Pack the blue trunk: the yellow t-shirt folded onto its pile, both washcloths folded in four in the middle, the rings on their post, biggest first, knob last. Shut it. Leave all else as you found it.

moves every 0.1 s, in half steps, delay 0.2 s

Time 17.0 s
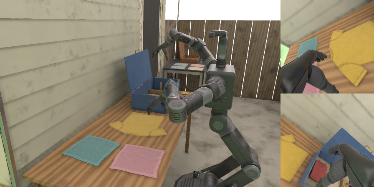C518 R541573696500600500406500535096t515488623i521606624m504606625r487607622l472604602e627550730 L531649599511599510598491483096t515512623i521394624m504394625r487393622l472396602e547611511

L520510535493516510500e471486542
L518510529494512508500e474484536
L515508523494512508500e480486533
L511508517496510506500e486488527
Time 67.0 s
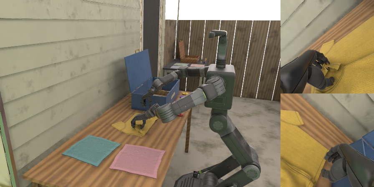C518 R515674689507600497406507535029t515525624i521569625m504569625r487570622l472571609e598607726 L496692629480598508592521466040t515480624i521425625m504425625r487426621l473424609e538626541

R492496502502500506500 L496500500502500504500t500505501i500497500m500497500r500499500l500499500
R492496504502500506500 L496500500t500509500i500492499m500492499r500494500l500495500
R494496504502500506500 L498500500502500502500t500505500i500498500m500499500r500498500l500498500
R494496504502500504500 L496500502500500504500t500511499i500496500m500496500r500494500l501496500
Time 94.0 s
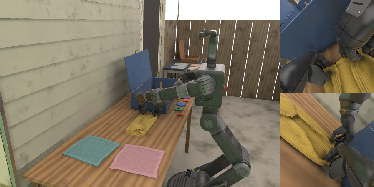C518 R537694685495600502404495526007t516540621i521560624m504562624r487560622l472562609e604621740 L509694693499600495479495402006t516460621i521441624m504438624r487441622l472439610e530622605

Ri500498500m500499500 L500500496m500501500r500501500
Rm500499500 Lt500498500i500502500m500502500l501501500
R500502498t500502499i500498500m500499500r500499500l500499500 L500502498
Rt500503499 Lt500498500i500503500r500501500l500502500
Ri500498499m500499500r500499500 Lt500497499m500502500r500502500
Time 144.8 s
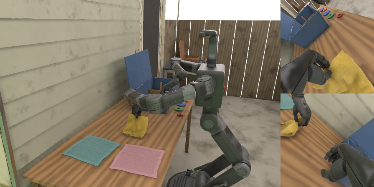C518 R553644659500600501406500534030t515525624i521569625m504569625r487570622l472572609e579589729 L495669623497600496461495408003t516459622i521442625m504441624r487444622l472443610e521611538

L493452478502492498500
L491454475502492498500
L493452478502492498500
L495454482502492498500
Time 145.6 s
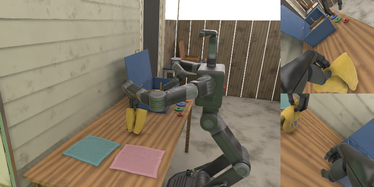C518 R553644659500600501406500534030t515525624i521569625m504569625r487570622l472572609e579589729 L492650614499600499470499405003t516459622i521442625m504441624r487444622l472443610e524603529

L502464502500482500500l500501500
L504466504500482500500m500502499
L504468506500482500500e502478492
L504472508500484500500
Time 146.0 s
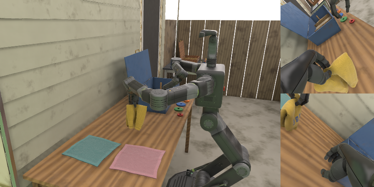C518 R553644659500600501406500534030t515525624i521569625m504569625r487570622l472572609e579589729 L492642614499600500480500402002t516459622i521442625m504441624r487445622l472443610e525600526

L504476508500486500500
L505484508500488500500
L504490506500492500500
L502496504500496500500
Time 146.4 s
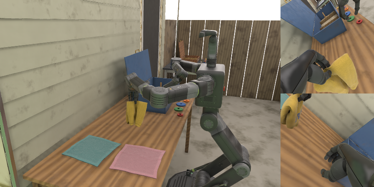C518 R553644659500600501406500534030t515525624i521569625m504569625r487570622l472572609e579589729 L492637616499600500491500400002t515459622i521442625m504442624r487445622l472444610e525597525

hold
L502500502
hold
hold
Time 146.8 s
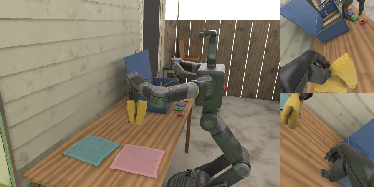C518 R553643659500600501406500534030t515525624i521569625m504569625r487570622l472572609e579589729 L492635616500600500495500400002t515459622i521442625m504442624r487445622l472444610e525596525

hold
hold
hold
hold
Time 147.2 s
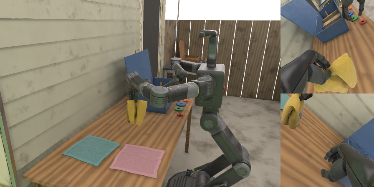C518 R553644659500600501406500534030t515525624i521569625m504569625r487570622l472572609e579589729 L493635616500600500495500400002t515459622i521442625m504442624r487445622l472444610e525596525

hold
hold
hold
hold
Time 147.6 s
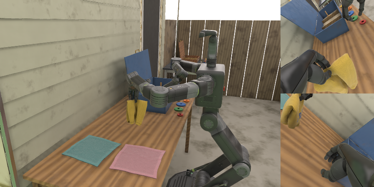C518 R553644659500600501406500534030t515525624i521569625m504569625r487570622l472572609e579589729 L493635616500600500495500400002t515459622i521442625m504442624r487445622l472444610e525596525

hold
hold
hold
R500500502 L506500502500496500500
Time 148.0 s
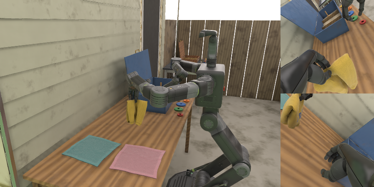C518 R553644659500600501406500534030t515525624i521569625m504569625r487570622l472572609e579589729 L493635616500600500495500400002t515459622i521442625m504442624r487445622l472444610e525596525

R496500504500498500500 L510500505500492500500
R492500507498496500500 L516502507500488500500
R489498513498494500500 L521502511500484500500
R487498515500492502500 L527502514500480500500
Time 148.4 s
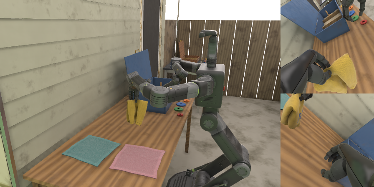C518 R553643660500600501406500533030t515525624i521569625m504569625r487570622l472572609e580589730 L493635617500600500497500400002t515459622i521442625m504442624r487445622l472444610e525596525

R485498517500490502500 L531502516500476500500
R485498517500490500500 L531504514500476500500
R485498519500490500500 L531504516502476500500
R487498517500492500500 L529504516502476502500
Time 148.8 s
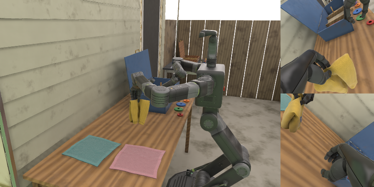C518 R550643662500600500404500528030t515525624i521569625m504569625r487570622l472572609e584589733 L498635619500600500510500401002t515459622i521442625m504442624r487445622l472444610e526595523

R487498517500492500500 L529504514500476500500
R485498519500492500500 L529504514500476500500
R485498519498490500500 L529504514500476500500
R487498519498490502500 L529504514500476500500e496490508
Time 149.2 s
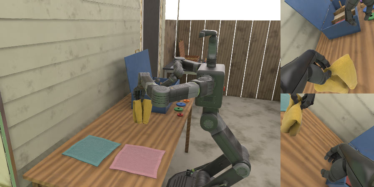C518 R547642666500600500403500523030t515525624i521569625m504569625r487570622l472572609e589589737 L503636622499600500526500404002t515459622i521442625m504442624r487445622l472444610e526594523

R487498517500490502500 L527504514500476500500
R487500517500490500500 L527504514500476500500
R487500517500490500500 L527506514500474500500
R487500517500492500500 L525506514500476500500
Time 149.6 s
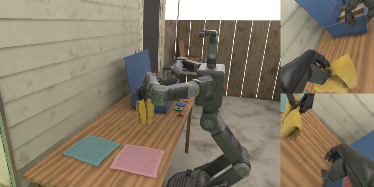C518 R544641669500600500401500516030t515525624i521569625m504569625r487570622l472572609e595589741 L509637625499600500542500409002t515459622i521442625m504442624r487445622l472444610e525593524

R487498519500490500500 L525506512500476500500
R489498519500490500500 L525506512500476500500
R489498519500488502500 L527506512500476500500
R489500517500488502500 L525506512500476500500
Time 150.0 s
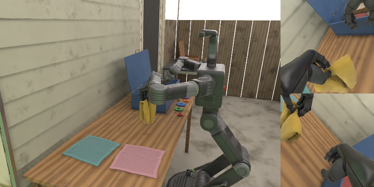C518 R541641673500600500400500509030t515525624i521569625m504569625r487570622l472572609e599589743 L514638627499600500556501417002t515459622i521442625m504442624r487445622l472444610e523593528

R487500517500488500500 L525508512500476500500
R489500517500490500500e519496509 L523508511500476500500
R489500519500490500500e521492511 L523508509500474500500e485496541
R489500519500488500500 L523508509500474500500t502493498
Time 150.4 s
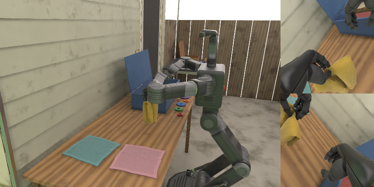C518 R539641676500600500400500501030t515525624i521569625m504569625r487570622l472572609e604589745 L519639629499600500569501427002t515459622i521442624m504442624r487445622l472444610e521594533

R489496519500488500500 L523506511500476500500
R491500519500488500500 L523510509500476500500
R489500517500488500500 L523510509500476500500i499506499r500501500
R489500519500488500500 L521508509500476500500
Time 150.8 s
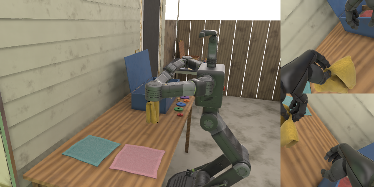C518 R537640680500600500400500494030t515525624i521569625m504569625r487570622l472572609e607588747 L523640631499600500580501440002t514459622i521442624m504442624r487445622l472444610e518594541

R491500517500488500500 L521508509500476500500t502493497
R493500518500490500500 L520508507500478500500t502492497i500507498m500503500l500501500
R493500514500490500500 L518508507500482500500r500501500
R495500512 L512506505498486500500
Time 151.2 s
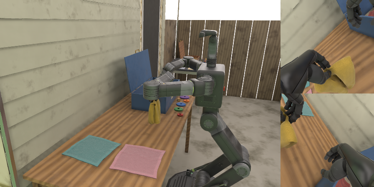C518 R535640684500600500401500486030t515525624i521569625m504569625r487570622l472572609e611588748 L527641633499600500589501454002t514459622i520442625m504442624r487446622l472444610e516595550

R498502508500496500500 L508506502498490500500t502491497m501503499l501501500
R498502504 L502510502500494498500
R500502500500498500500 L496514504500498498500
R500500498 L490522507498500496500i499507498m500503499r500501499
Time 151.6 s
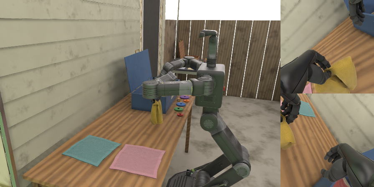C518 R533640687500600500402500481030t515525624i521569625m504569625r487570622l472572609e612589748 L530643634499600500593501464002t514459623i521443625m504442625r487446622l472445610e515596556

L483528511498500496500
L479534513498500496500t502490497e500512500
L475538513498500494500m500503499l500501500e502512502
L471538512498500494500e502514500
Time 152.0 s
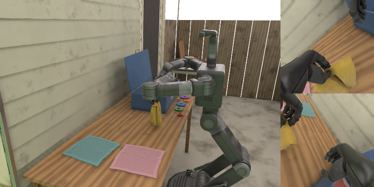C518 R533640687500600500402500480030t515525624i521569625m504569625r487570622l472572609e612589748 L528646636502600499594498465002t514459623i521443625m504443625r487447621l473445610e515598557

L469538512498500492500t502489496i500508497m500504498r500501500e502516498
L467538512496500492500
L465538512496500492500
L465536512496500492500m500504499
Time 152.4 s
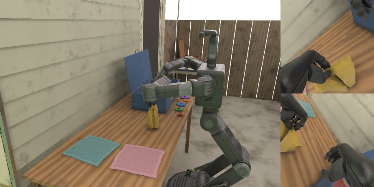C518 R533640687500600500402500480030t515525624i521569625m504569625r487570622l472572609e612589748 L523653639506600497593493465001t514459623i521443626m504443625r487447621l473446610e515601557

L465534510498500492500
L465534512498500492500
L465536512496500492500l500501500
L465536512496500492500
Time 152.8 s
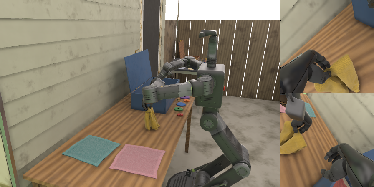C518 R533640687500600500402500480030t515525624i521569625m504569625r487570622l472572609e612589748 L516660641512599495593487465001t514459623i521443625m504443625r487448621l473446610e515604557

L465534512496500492500
L465534512498500492500
L465534512498498492500
L465534512498498492500e501508518
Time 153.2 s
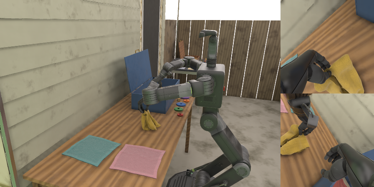C518 R533640687500600500402500480030t515525624i521569625m504569625r487570622l472572609e612589748 L509667644518598492592480465001t514459623i521443625m504444625r487448621l473447610e515607560

L465534512496500492500
L465534512496500494500
L465536512496500492500
L465536512498500492500
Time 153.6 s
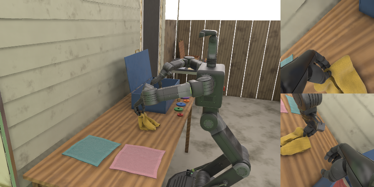C518 R533640687500600500402500480030t515525624i521569625m504569625r487570622l472572609e612588748 L502674646524597491591474466001t514459623i521443625m504444625r487448621l473447610e516609563

L465534512498500492500
L465536512497500490500
L465534512497500490500
L469532510496500492500
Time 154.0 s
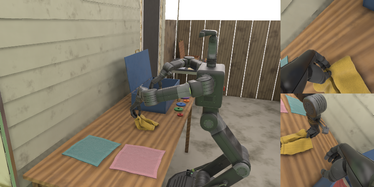C518 R533640687500600500402500480030t515525624i521569625m504569625r487570622l472572609e612588748 L496680649530595489589468467001t514459623i521444625m504444625r487448621l473447610e516612568

L475528509498500494500
L480522507498500496500
L486516505498500496500
L492508504
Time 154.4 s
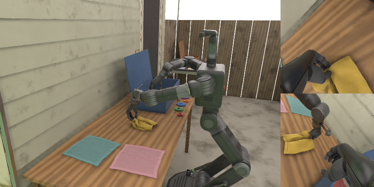C518 R533640687500600500402500480030t515525624i521569625m504569625r487570622l472572609e612588748 L490687651536592486586462467001t514459623i521444625m504444625r487448621l473447610e518615575

L498504500
hold
hold
hold
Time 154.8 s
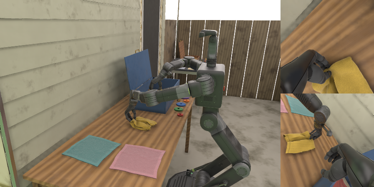C518 R533640687500600500402500480030t515525624i521569625m504569625r487570622l472572609e612588748 L488689652538591485586460468001t514459623i521444625m504444625r487448621l473447610e519616578

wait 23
R496504496 L500500498502500502500
R492506494 L500498498502500504500t502491497i499506498m500502499l500499500
R490508493 L500498498502500504500t501498499i500502499m500500499r500496500l499495500
R490508493 L500498500502500504500t501504501i500498500m500498500r500493500l500495500
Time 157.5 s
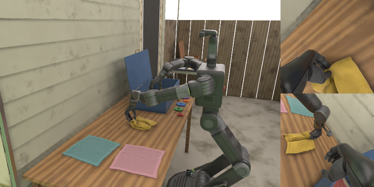C518 R533640687500600500402500480030t515525624i521569625m504569625r487570622l472572609e612589748 L488689652537592486586460468001t514459623i521444625m504444625r487448621l473447610e519616578

R490508493 L500498500502500504500t501509501i500495500m500495500r501491500l500491500
R490506493 L500498500502500506500t501507501i500497500m501496501r500495500l500494500
R490506493 L500498498502500506500t500509500i500494500m500494500r500493500l500492500
R490506493 L500498498502500506500t500503500i500498500m500498500r500497500l500497500
